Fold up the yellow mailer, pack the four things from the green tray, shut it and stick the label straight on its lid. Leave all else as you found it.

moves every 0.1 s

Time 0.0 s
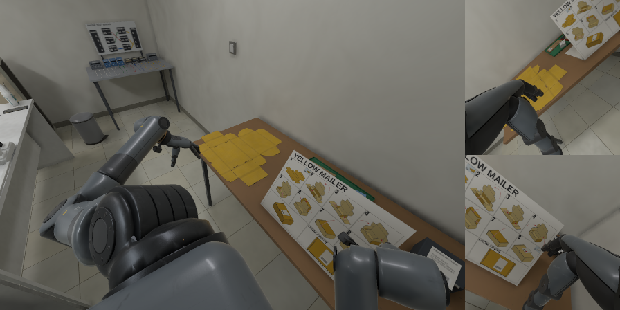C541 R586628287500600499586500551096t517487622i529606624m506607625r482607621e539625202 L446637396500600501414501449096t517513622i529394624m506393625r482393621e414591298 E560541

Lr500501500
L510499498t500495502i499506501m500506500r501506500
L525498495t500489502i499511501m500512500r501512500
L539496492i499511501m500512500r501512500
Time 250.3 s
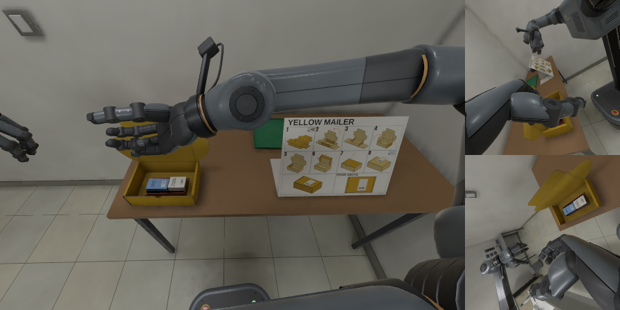C548 R451543307407475475467588535052t517512624i527581625m506581624r487540567e590526306 L380572312516599504404516476033t589483600i525437625m506429626r487449618e375527226 E493549

R506458548465527532500
R504458549454525534500
R499463547444522535500e487512512
R495472540440517535500e479507515
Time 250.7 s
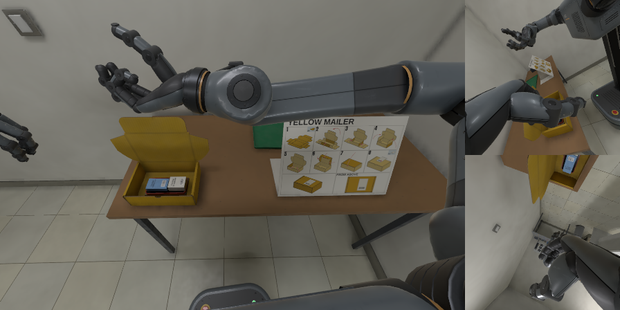C548 R452525330431439539432573493052t517512624i527581625m506581624r487540567e590531308 L380572312516599504404516476033t589483600i525437625m506429626r487449618e375527226 E493549

R491482533440513534500e474504516
R490493528442511533500e472506516
R491501524443510533500e472505514
R491509520445510532500e473507513
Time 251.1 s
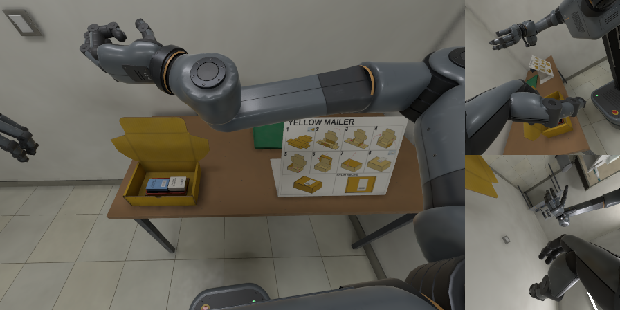C548 R450524343465472589406512467052t517512624i527581625m506581624r487540567e579533314 L380572312516599504404516476033t589483600i525437625m506429626r487449618e375527226 E493549

R490515515447511531500e471508512
R490520510450512529500e472507510
R490523505452513528500e473506508
R490525501455515527500e471503506
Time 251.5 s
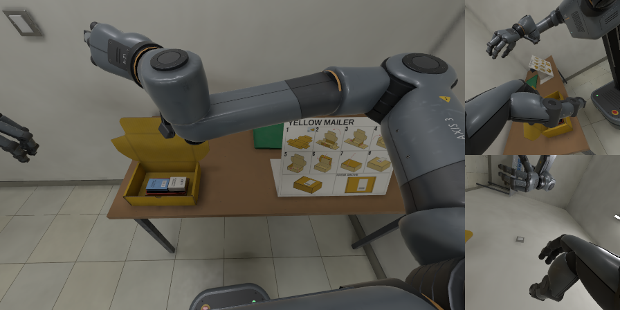C548 R447535348482532593410457497052t517512624i527581625m506581624r487540567e567536318 L380572312516599503404516476033t589483600i525437625m506429626r487449618e375527226 E493549

R491526497459516524500e473503505
R492527494462517522500e474505504
R495527492465519520500e475506503
R497528490469520517500e477505502
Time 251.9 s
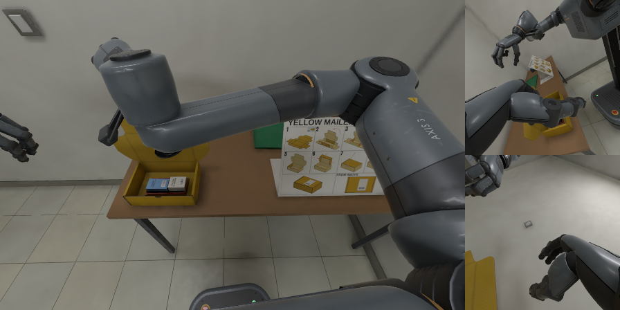C548 R444548344487573568433444548052t517512624i527581625m506581624r487540567e556538320 L380572312516599503404516476033t589483600i525437625m506429626r487449618e375527226 E493549

R500527490473520514500e480503501
R504525490476521511500e483504501
R507524490479521509500e484504500
R508523490482520506500e486505500
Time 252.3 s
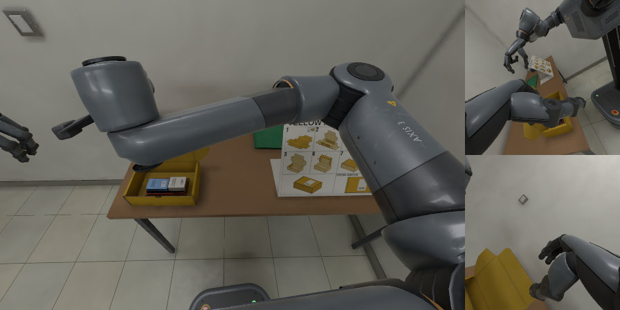C548 R446560339491590542461457582052t517512624i527581625m506581624r487540567e549540320 L380572312516599503404516476033t589483600i525437625m506429626r487449618e375527226 E493549

R510520491485519504500e488506500
R510517492488517503500e491504500
R510514493491515501500e490502499
R509511494493512500500e492502499
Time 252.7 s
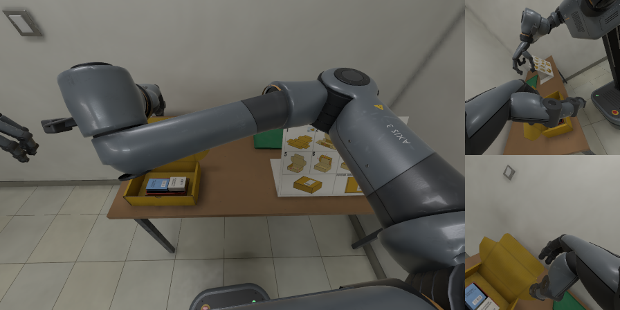C548 R450568336496596528484471594052t517512624i527581625m506581624r487540567e545542320 L380572312516599504404516476033t589483600i525437625m506429626r487449618e375527226 E493549

R507508494495509500500e494501499
R505506496497507500500
R503503498498504499500
hold
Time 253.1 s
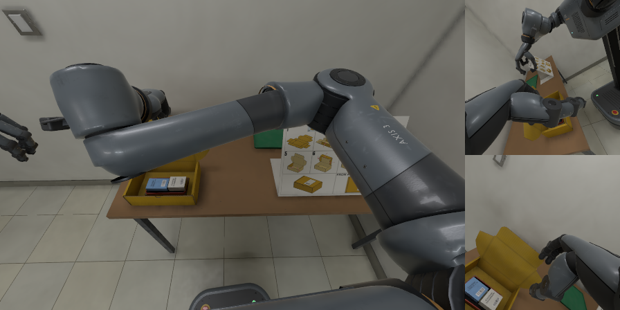C548 R452569334498597524492476597052t517512624i527581625m506581624r487540567e543543320 L380571312516599504404516476033t589483600i525437625m506429626r487449618e375527226 E493549

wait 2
Rt500498500i500503500m500501500r500500501
Rt500491501i501511501m500507501r500499511
Rt500482500i502518500m500516501r500510537
Rt500478498i502518499m500522500r498538552
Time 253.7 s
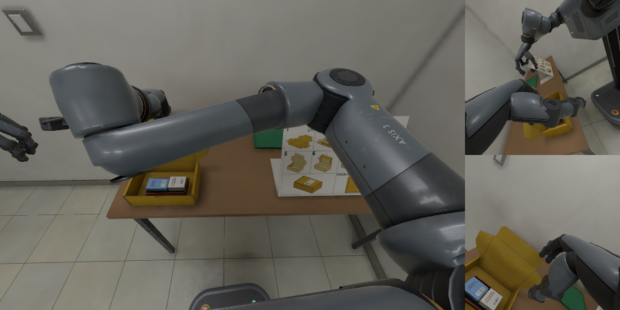C548 R452569334498597524492476597069t516504624i528591626m506588625r487539580e543543320 L380572312516599504404516476033t589483600i525437625m506429626r487449618e375527226 E493549

Rt501483497i501515497m500519499r495564542
Ri501509498r495558519
Rr497530502
Rr499513498
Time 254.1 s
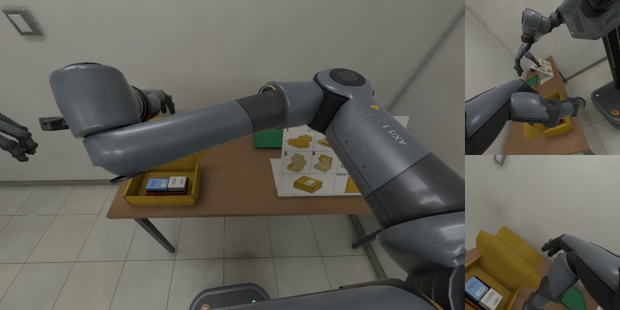C548 R452569334498597524492476597096t517488622i529606623m506606625r482602622e543543320 L380572312516599504404516476033t589483600i525437625m506429626r487449618e375527226 E493549

Rm500501500
hold
hold
R488505509t500511502i499492502m500496500r500497500e492488498 L499510511499493500500t485504511i502484499m500492499r498481503
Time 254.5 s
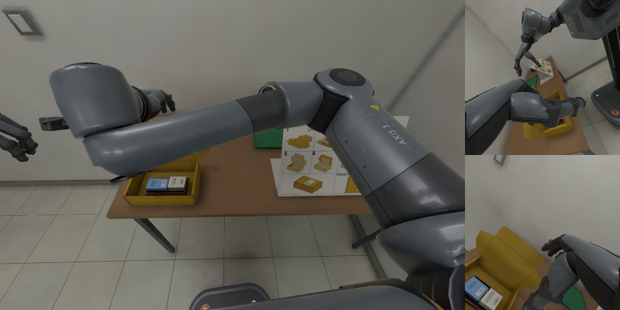C548 R452569334498597524492476597096t517487622i529607623m506607625r482607621e543543320 L380572312516599504404516476033t589483600i525437625m506429626r487449618e375527226 E493549

R476509520t500516502i499486502m500491500r501491500e485486497 L498521522498486499500t456507522i502482499m500490499r498474504
R470510532500501501500t500518502i498484501m500488500r501488500e479493496 L496528528498483499500t433504522
R471509539501501501500t500514501i499489500m500488500r501488500e477498495 L495529529498482499500r499488501
R480505546502501501500t500513500i499490500m500488500r501488500 L496528529498482499500r499492500
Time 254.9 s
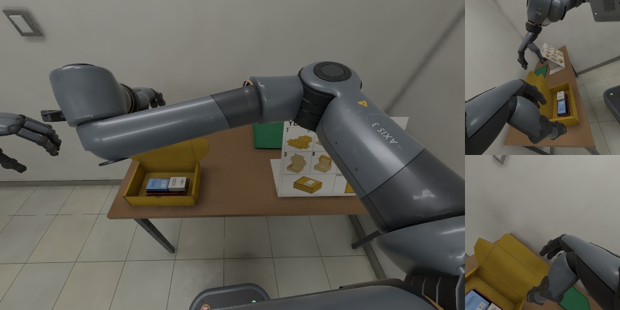C548 R441574346499597524493476597071t517505624i527590625m506595625r483595621e535539318 L379582323517599504413516454053t530489624i527419624m506420625r485424621e375528231 E493549

R492504547503500501500t499506500i499489500m500488500r501488500 L497527528498482499500t489499500
R499517536t499507500i499490500m500488500r501488500 L498527528498481500500t495500500
R501534521503500501500i500496500m500495500r500495500 L498528528498481500500
R500541509t500503500i500498500m500495500r500495500 L497527527499482500500t498500500
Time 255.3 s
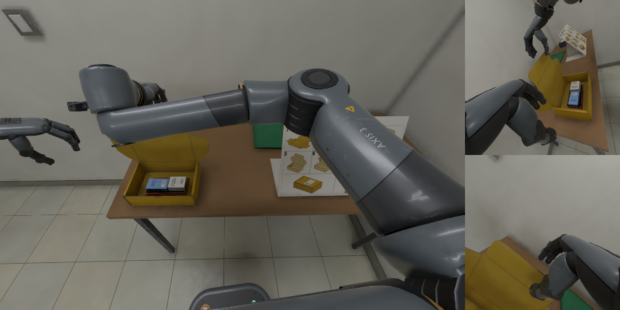C548 R439581361498596527493473596050t516514624i526579625m506582625r484582621e532543318 L377594335517599504428515432052t518488624i527419624m506419625r484419621e374529238 E493549

R499538502t501500500i500498500m500499500r500497500 L496525525499484500500
R500533499t501505499i500495499m500498499 L496522522499485499500
R501527499t500499500i500499500m500499500 L498518518499487499500
R501515499t500505500i500498500m500498500 L499510511
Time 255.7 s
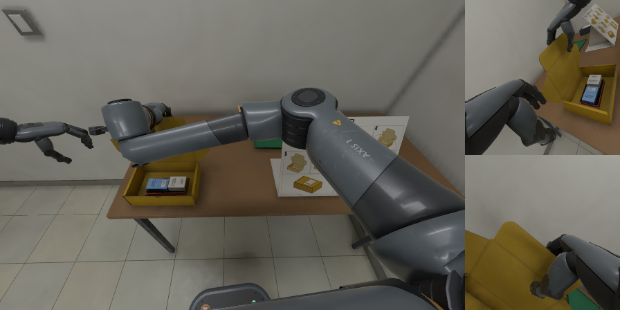C548 R439595362498596528493472596045t517517623i526576624m506580624r485579621e533551318 L376603344517598505445514418052t517488624i527419624m506419625r484419621e375531244 E493549

R501505500501500500500t500498500i500502500 L500504504
Rt500499500
Ri500502500
hold
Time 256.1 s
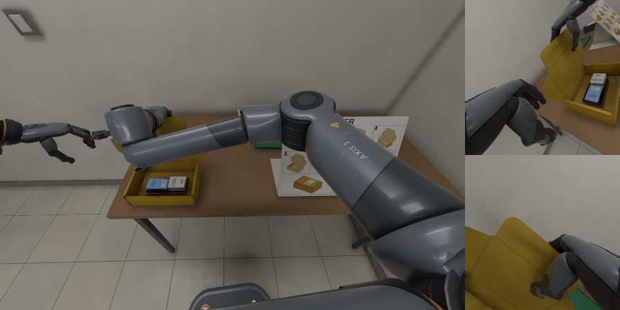C548 R439597362498596529493471595046t517516624i526578625m506579624r485579621e533552318 L376604346517598506446514417052t517488624i527419624m506419625r484419621e375532245 E493549

R500499500
hold
R500499500 L501499501
hold
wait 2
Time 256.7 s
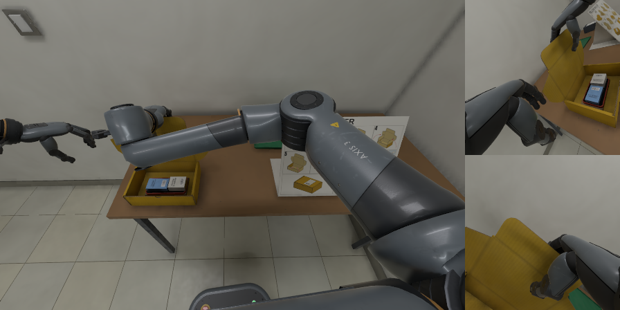C548 R439597362498596529493471595047t517515624i526578625m506579624r485579621e532551318 L376604346517598506446514417052t517488624i527419624m506419625r484419621e375532245 E493549

R501500499507500501500t500506500i499494500m500495500r501494500
R501501497514500501500t500511500i499489500m500489500r501489500
R500503496517500501500t500512500i499488500m500488500r501488500
R499503496517500501500t500511500i499487500m500488500r501488500
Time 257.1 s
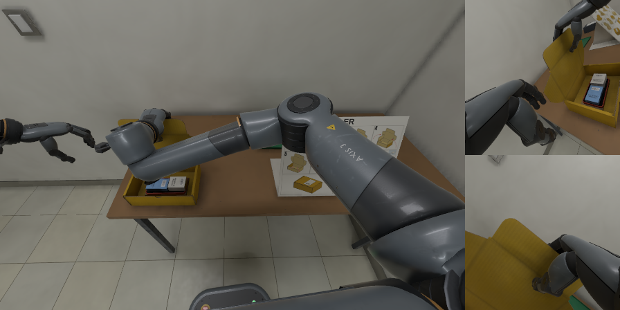C548 R439597361497588547494453588026t517526624i525568625m506568625r486568621e532553318 L376604346517598506446514417052t517488624i527419624m506419625r484419621e375532245 E493549

R500503497517500501500t500502500i500499500m500499500r500494500
R501503497517500501500t500500499i500500499e494502498
R501503496517500501500t500504498i500500498m500503499
R500503497517500501500t501510497i500495498m500499499
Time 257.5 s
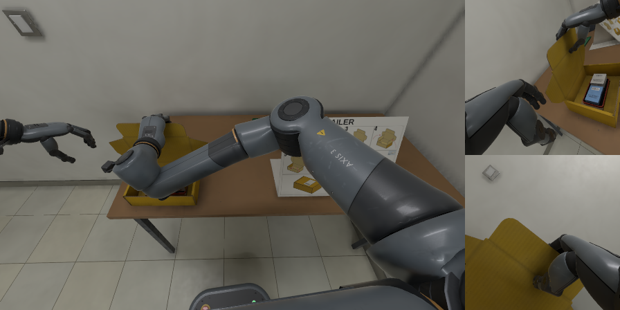C548 R439597361495574567495432574022t517528623i525566624m506568624r486564621e530554317 L376605346517598506446514417052t517488624i527419624m506419625r484419621e375532245 E493549

R500503498517500501500
R501504498517500501500t501511497i499494499m500496499r500498500
R501504499518500501500e489506495
R501504500517500501500i500495500r500498500e489506495
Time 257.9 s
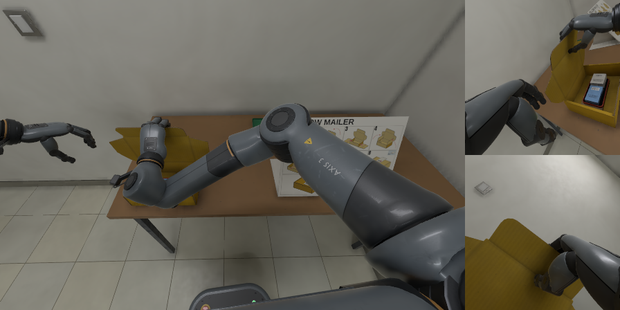C548 R438597360494555583496416555016t517531622i525563623m506564623r486562621e526557315 L376604346517598506446514417052t517488624i527419624m506419625r484419621e375532246 E493549

R501503501511500501500e491505496
Rt502507499r500498500
Rt501505499
R501502502m500499501
hold
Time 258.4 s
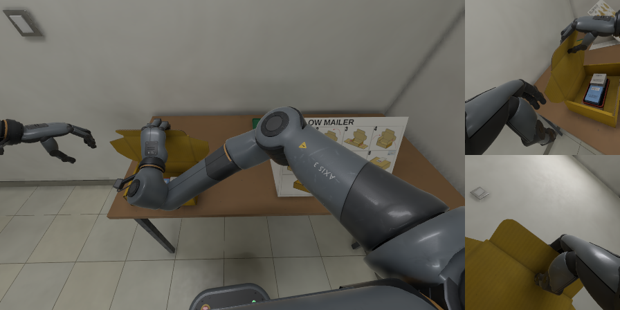C548 R438598360494550587497413550013t517533622i525561624m506564623r486560621e524558314 L376605346517598506446514417052t517488624i527419624m506419625r484419621e375532246 E493549

Rt499491500i500503500m500505501r500503500
Rt499488501m500504500
Rt499488501i501506501m500506502r499506502
Rt498488501i501506502m500506502r499506502
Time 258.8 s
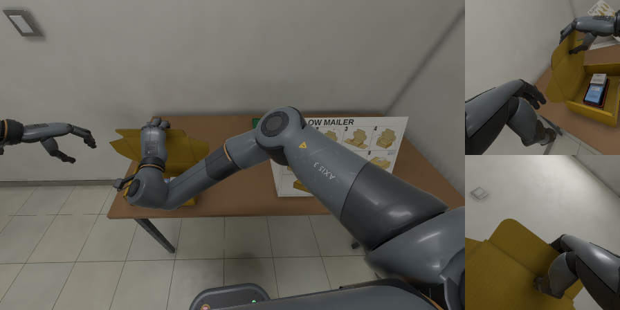C548 R438598360493549587497413549027t516523623i525566624m506567624r486563622e524558314 L376605346517598506446514417052t517488624i527419624m506419625r484419621e375532246 E493549

Rt498488500i501507501m500506502r499506502
Rt498488500i501507501m500507502r499507501
Ri501507501m500507502r499507501
Rt500500499i501507500m500507501r499507501
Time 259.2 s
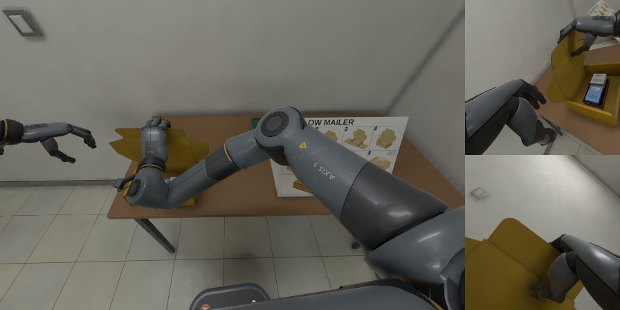C548 R438598360493549587497413549049t514510623i526577626m506576627r485572624e524558314 L376605346517598506446514417052t517488624i527419624m506419625r484419621e375532246 E493549

Rt501504500i501507500m500507501r499507501
Rt501505500i501507500m500507501r499507501
Ri501507500m500507501r499507500
Ri501507499m500507500r499507500
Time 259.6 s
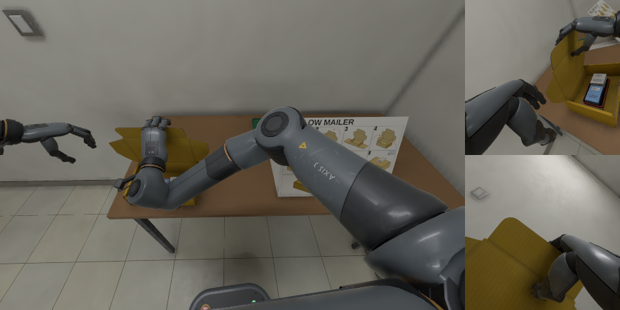C548 R439598360493549587497413549055t514514623i527587626m506584628r485580625e524558314 L376605346517598506446514417052t517488624i527419624m506419625r484419621e375532245 E493549

Ri501507499m500507500r499507500
Ri501507499m500507500r499507500
Ri501507499m500507500r499507500
Ri501507499m500507500r499507499
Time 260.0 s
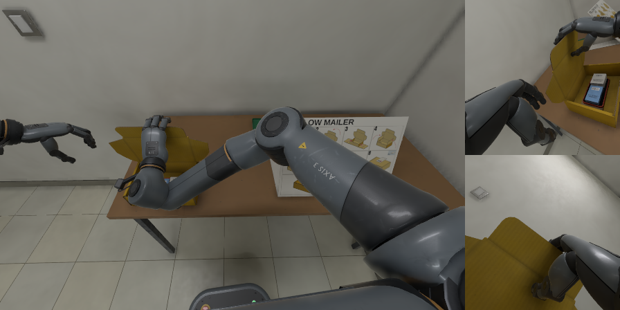C548 R439598360494549587497413549063t514515623i528596625m506593629r484589625e524558314 L376605346517598506446514417052t517488624i527419624m506419625r484419621e375532245 E493549

R500500498498500500500i501507499m500507500r499507499
R500501496496500499500i501507498m500507499r499507499
R500501495495500499500i501507498m500507499r499507499
R500501495494500500500i501507498m500507499r499507499
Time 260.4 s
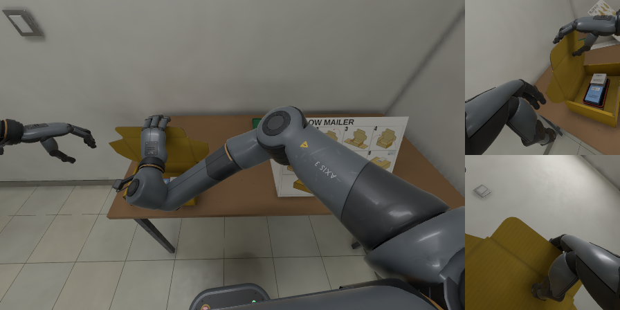C548 R439599359494554584496416553071t514515623i529604623m506601628r483598624e525558314 L376605346517598506446514417052t517488624i527419624m506419625r484419621e375532245 E493549

R500502495494500500500i501506498m500507499r499507499
R500502495495500500500i501506497m500507498r499507498
R500502495495500500500i501506497m500507498r499507498
R500502496495500499500i501506497m500507498r499507498
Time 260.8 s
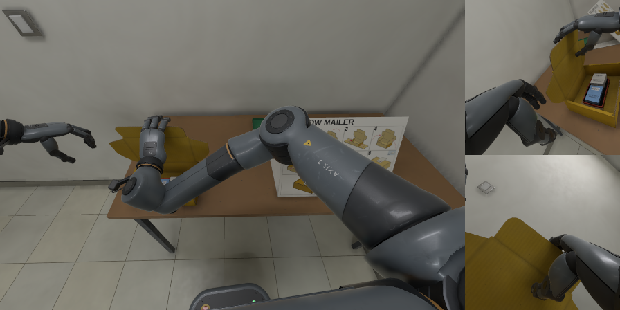C548 R439600357494560579496420560080t514515623i530613619m506610626r482606622e526558315 L376605346517598506446514417052t517488624i527419624m506419625r484419621e375532245 E493549

R499502496495500499500i501506497m500507498r499507498
R499502495495500500500i501506497m500507498r499507497
R500502495495500500500i501506497m500507498r499507497
R500501497496500500500i501506496m500507497r499506497
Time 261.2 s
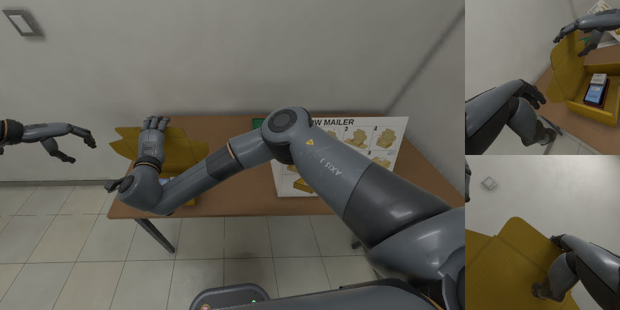C548 R438601355494566575496425566088t514515623i531621615m506618624r481615619e527559315 L376605346517598506446514417052t517488624i527419624m506419625r484419621e375532245 E493549

Ri501506496m500507497r499506497
R500501499499500499500i501506496m500507497r499506497
Ri501506496m500507497r499506497
R500499500500500500500i501504497m500507497r499506496
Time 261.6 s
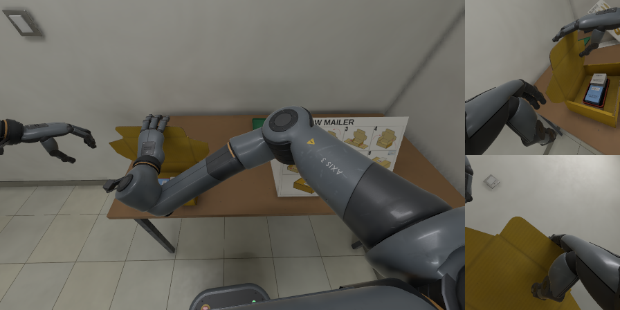C548 R438601354495568573495427568096t514515623i532628610m506627620r480623615e527559315 L376605346517598506446514417052t517488624i527419624m506419625r484419621e375532245 E493549

Ri500503497m500506496r499506496
R499500501501500500500i500503497m500506496r499506496
R498501501502499500500t500499500i501505496m500506496r499506496
R498505497503499500500i500502498m500506496r499505496
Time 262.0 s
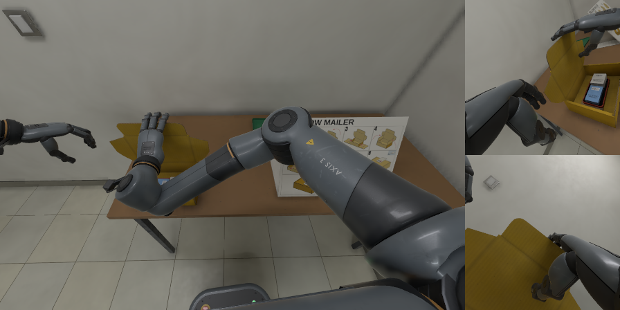C548 R438601354494567574495426567096t514515623i532633607m506635616r480630610e527559315 L376605346517598506446514417052t517488624i527419624m506419625r484419621e375532245 E493549

R499510493504499501500r500504496e493505497
R500514490505500501500t500499500i500501500m500504498r500504497e493506496
R500516489507500500500t500499500i500498502r500505496
R500519489508500500500i500497503m500502499
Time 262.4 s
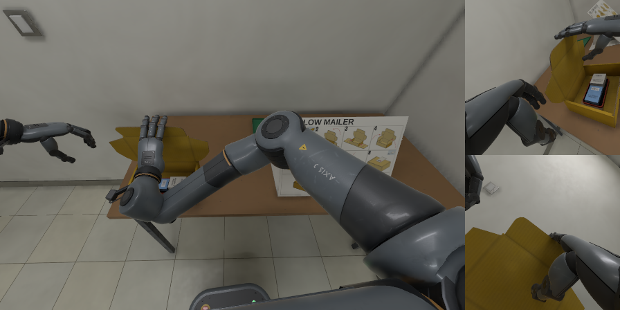C548 R437604351493560580495420560096t514514623i533640600m506640612r479638604e523561314 L376604346517598506446514417052t517488624i527419624m506419625r484419621e374532246 E493549

R500522492507500500500t500498500i499496504m500502498
R500525497507500500500r500499501
R500524501507500500500m500501499r500498502
R500522503506500500500t500499500e497525490
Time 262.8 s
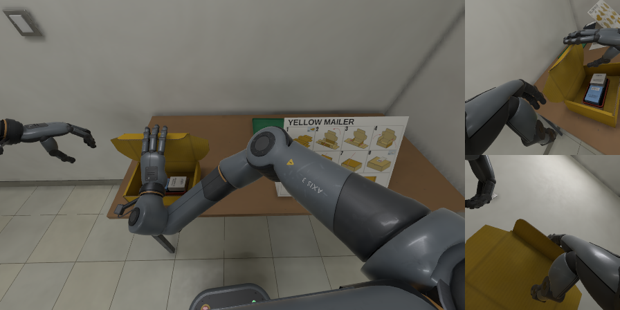C548 R437612348492549587496413549096t514512623i533637603m506642611r479638604e519568310 L376604346517598506446514417052t517488624i527419624m506419625r484419621e375532245 E493549

R500520504506500500500e500528489
R500520505506500500500e499528488 L500500500
R500519507506500500500e499526487
R500518509506500500500e499524487
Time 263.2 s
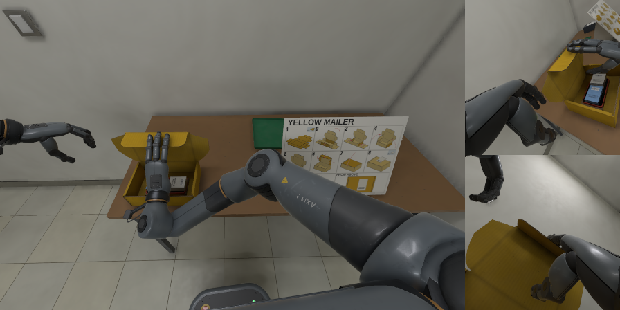C548 R437620350492540591497409540096t514511623i532636604m506642611r479637605e519579305 L376604346517598506446514417052t517488624i527419624m506419625r484419621e375532246 E493549

R500517511505500501500e498522486
R500515512504500501500e498521486
R500513511504500500500t500501501e498518486
R500509507i500499500e499511491
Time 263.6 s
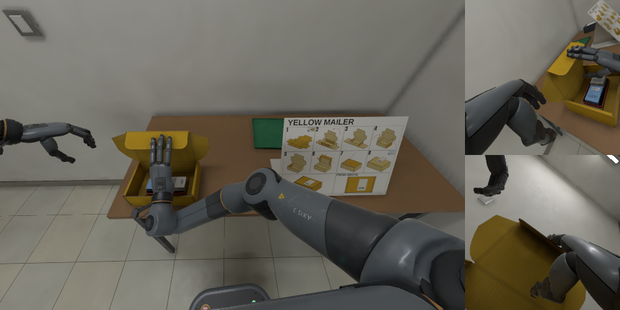C548 R437625354492533594498406533096t514510624i532636604m506642611r479637605e518588299 L376604346517598506446514417052t517488624i527419624m506419625r484419621e375532246 E493549

Rt499494500r500501499
Rt499498500m500498502r500501499
Rt499498501r500502498
R500501501t500499500r500500499 L500500501
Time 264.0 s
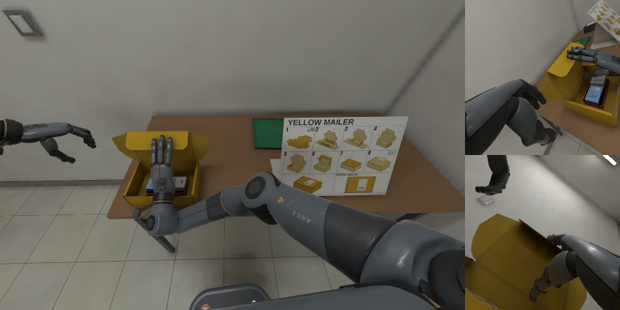C548 R437626355492532594498405532096t513507625i532635605m506643610r479638603e518589298 L376605346517598506446514417052t517488624i527419624m506419625r484419621e375532246 E493549

R501492496492500499500t500500499m500499500r500499500e511495511 L501499504499499500500
R501480492485500498500m500500499r500499501e521490520 L503497507
R501471490482500499500t501500500m500501499 L504495508499499501500
R502469489481500499500t501498501 L505495509
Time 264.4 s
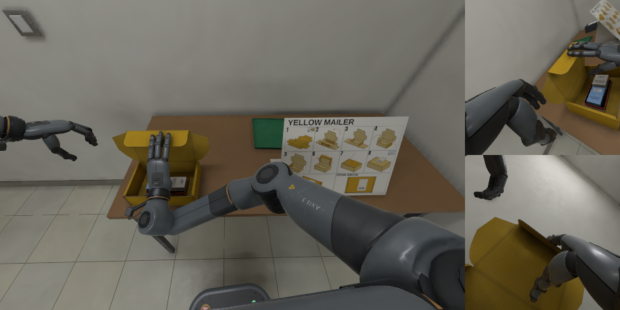C548 R437619351493548587496412548096t513507624i532633607m506643610r479638604e525585304 L377603348516599505447513416052t517488624i527419624m506419625r484419621e375532247 E493549

R502468488481500498500t501497501 L505495509499499500500
R502469488481500498500t501506502i499494505m500489507r501491507 L505495510499499500500
R507472490481498498500t501510501i499489508m500485509r501488509 L505494512499499500500
R514474493482496498500t501511500i499489508m500484509r501486510e524489513 L506493513499499501500
